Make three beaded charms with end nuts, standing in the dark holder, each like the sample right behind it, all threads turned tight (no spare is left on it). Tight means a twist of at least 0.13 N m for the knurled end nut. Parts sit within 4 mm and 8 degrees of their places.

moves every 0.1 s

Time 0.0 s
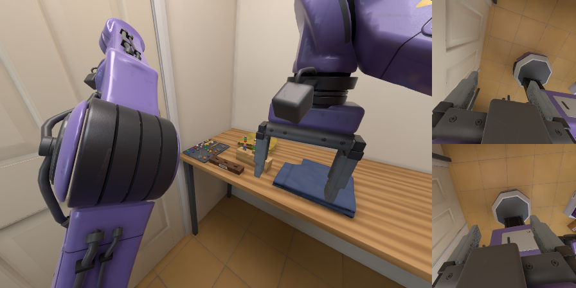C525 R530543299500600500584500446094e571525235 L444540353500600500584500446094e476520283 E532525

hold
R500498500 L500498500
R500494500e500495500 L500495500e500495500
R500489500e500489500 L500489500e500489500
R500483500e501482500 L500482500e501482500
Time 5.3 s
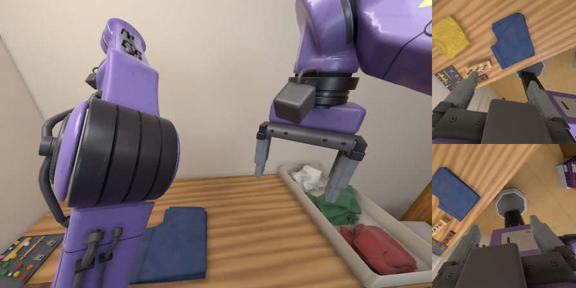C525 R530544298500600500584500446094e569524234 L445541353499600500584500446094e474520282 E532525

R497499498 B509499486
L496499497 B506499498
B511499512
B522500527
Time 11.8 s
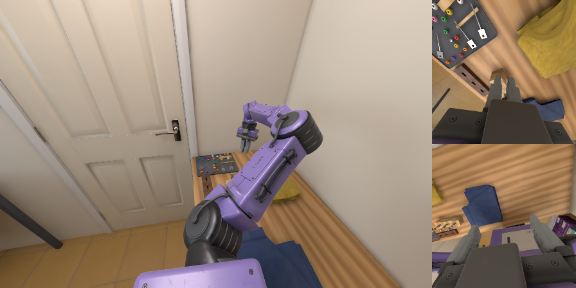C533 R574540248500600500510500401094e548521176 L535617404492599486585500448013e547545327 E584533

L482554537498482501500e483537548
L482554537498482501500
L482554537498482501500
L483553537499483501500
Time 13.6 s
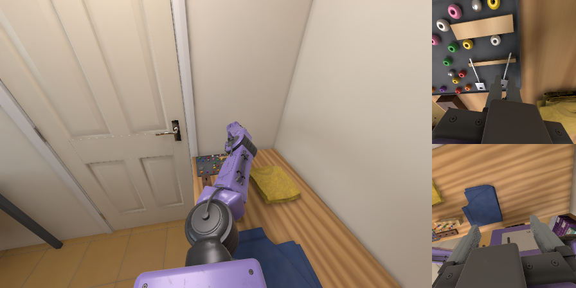C533 R574541248500600500510500401094e548522176 L525654428497598478599500485013e522579359 E584533

L502516501
L501513501
L500509500
hold
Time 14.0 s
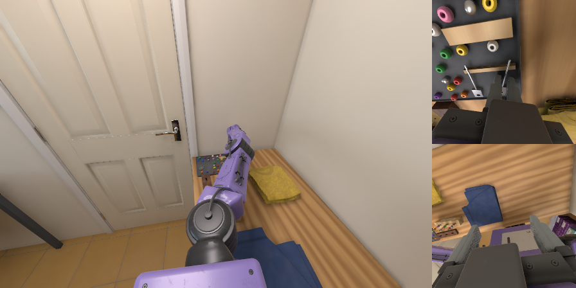C533 R574541248500600500510500401094e548522176 L525659428496598478599500485013e521583359 E584533

hold
hold
L500500500500499500487
hold
hold
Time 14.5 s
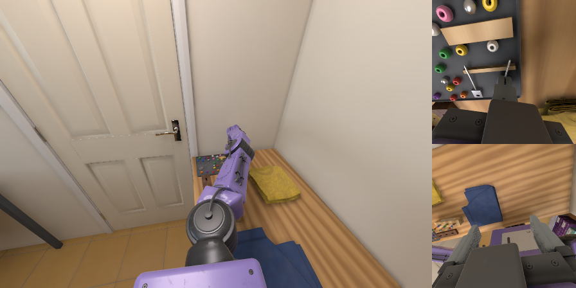C533 R574541248500600500510500401094e548522176 L525659428497598478599500485001e521583359 E584533

L500500500
hold
hold
L500493500
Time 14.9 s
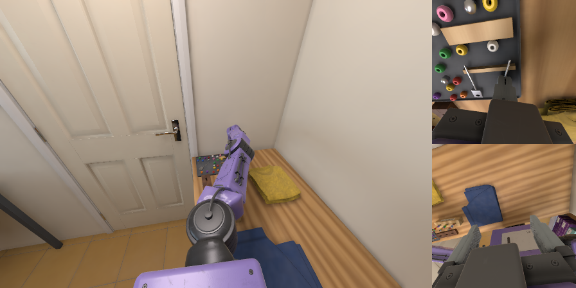C533 R574541248500600500510500401094e548522176 L525659428497598478599500486001e521583359 E584533

L499486499501501500500
L496474496503505500500e522472490
L490466492507508501500
L484465488511512501500
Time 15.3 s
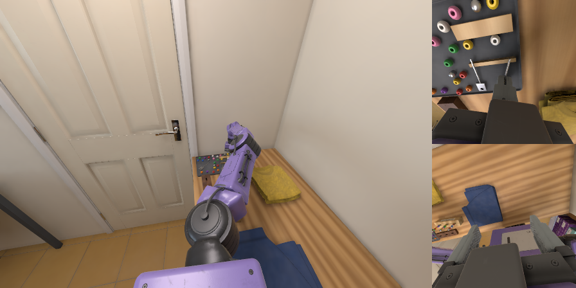C533 R574540248500600500510500401094e548522176 L524652427496598482598500481002e527575356 E584533

L480469485514515501500
L477475483515517500500
L476478483515517500500
L477480482516517499500e525473469
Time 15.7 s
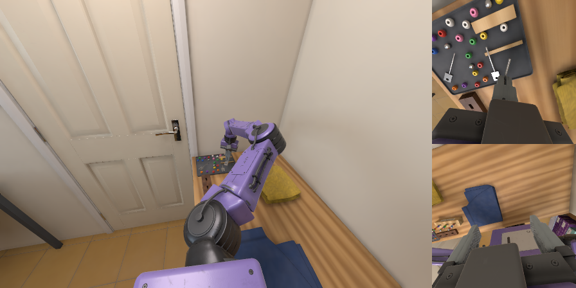C533 R574540248500600500510500401094e548522176 L516642422495600500593505463002e540560345 E584533

L478480482516517499500
L479481481516517498500
L479481481515517497500
L480482480515517495500
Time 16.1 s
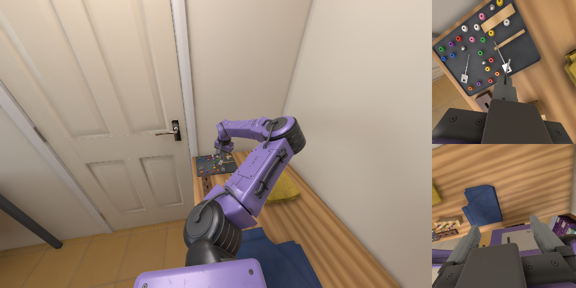C533 R574540248500600500510500401094e548522176 L509635416500598520584511447002e545551335 E584533

L480483480515517494500e492470484
L482485479514517493500
L483486479514517493500
L483487478514517492500
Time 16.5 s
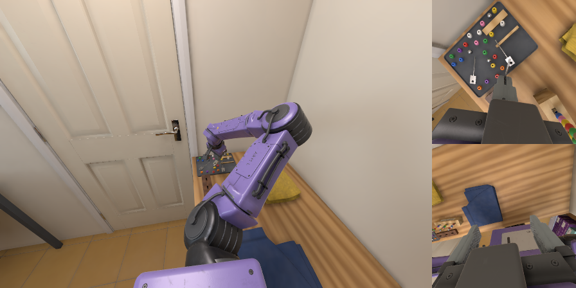C533 R574540248500600500510500401094e548522176 L503630408514592536572515433002e541540330 E584533

L483488477514517491500
L484490476513517490500
L485492475512516489500
L486495474512516488500e461485510
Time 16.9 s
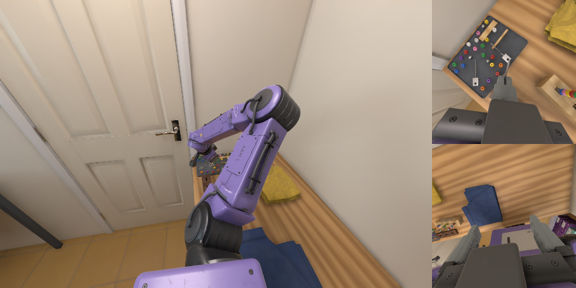C533 R574540248500600500510500401094e548522176 L497626400533583546560519422002e530531330 E584533

L487498472511516487500e458490514
L489502471510517486500e461500521
L490506469509516485500e465510527
L491511468508516484500e467520533
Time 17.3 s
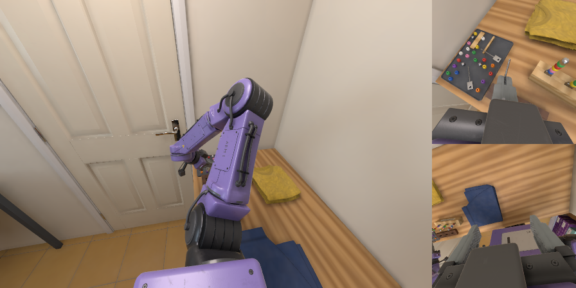C533 R574540248500600500510500401094e549522176 L493626390555569547547521414002e517530336 E584533

L492516466507516484500e466527536
L492519465505516483500e464534537
L493520464504516483500e464539536
L494520464503516483500e465542532
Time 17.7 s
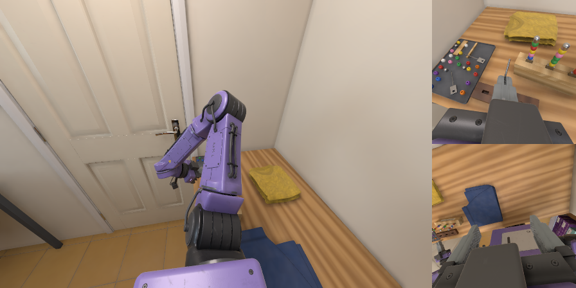C533 R574540248500600500510500401094e548522176 L490632378575553539534519408002e504540349 E584533

L496521464503515483500e468546529
L501522469501514484500e474545523
L505521476500512486500e480539517
L507517485500509490500e488530511
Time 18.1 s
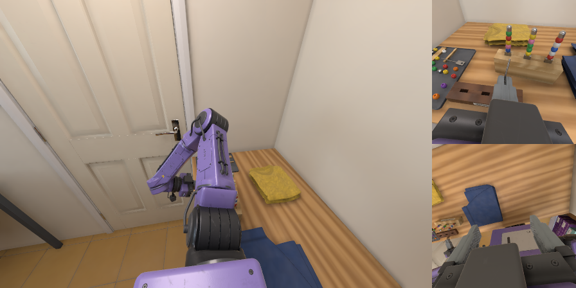C533 R574540248500600500510500401094e549522176 L490639367590536525521515403002e495556358 E584533

L505511491500506493500e491517506
L503506495e496509503
hold
hold
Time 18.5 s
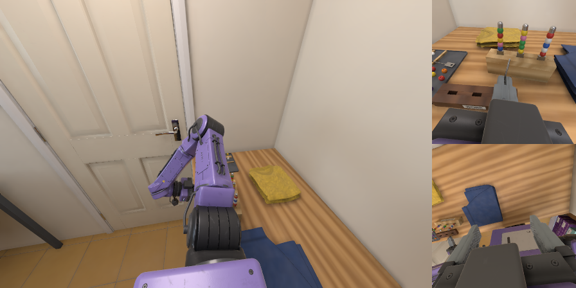C533 R574540248500600500510500401094e548522176 L491642365593531521517514402002e492560359 E584533

hold
L500500500500498500500
L500501500500496499500
L500502500500492499500
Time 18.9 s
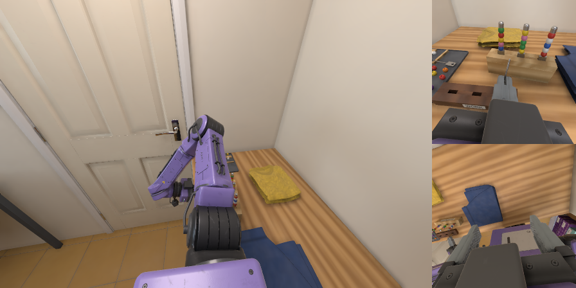C533 R574540248500600500510500401094e548522176 L491643365592530523520514403002e492560359 E584533

L501502499500489498500e499503501
L501502499500489499500
L500502499500492499500
L500503500
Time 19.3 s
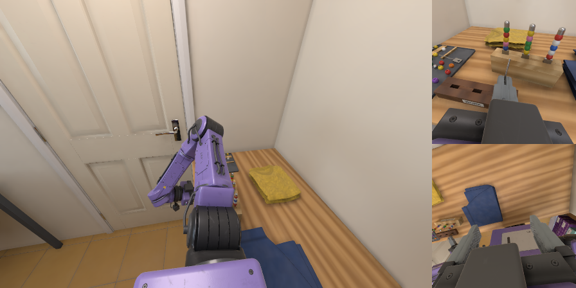C533 R574540248500600500510500401094e548522176 L491643365590529534531514406002e492561359 E584533

L500503500500498499500
L500504500
L500504499
L500503499
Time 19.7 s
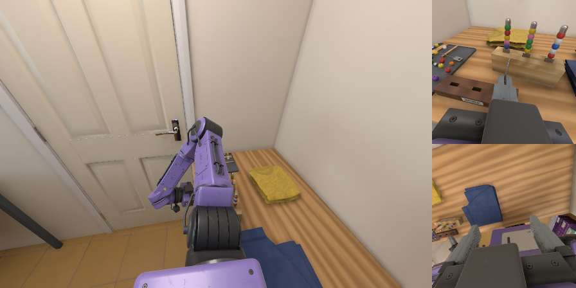C533 R574540248500600500510500401094e548522176 L491645365589528535532513406002e491563360 E584533

L500502498498500500500
L500502501492500499500
L499503503487500498500
L499502504488500498500
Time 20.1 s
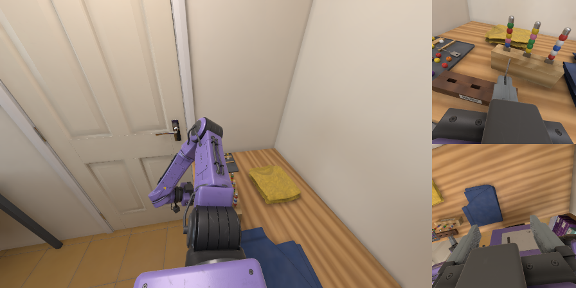C533 R574540248500600500510500401094e548522176 L491646365590530532532504405002e491563360 E584533

L500501502
hold
hold
L500503500
L500506501e503510503
